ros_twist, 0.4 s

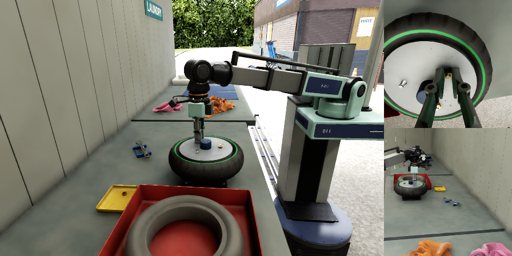R 439 -616 123, 0 0 -100, -98 20 0, 12. Base. Camera 1134 -547 429, -93 -13 -36, -12 99 -3

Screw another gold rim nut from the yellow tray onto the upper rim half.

twist: {linear: {x: 0.000, y: 0.000, z: 0.000}, angular: {x: 0.00, y: 0.00, z: -2.00}}
gripper: {position: 0.000}
cmd_vel: {linear: {x: 0.000, y: 0.000}, angular: {z: 0.000}}
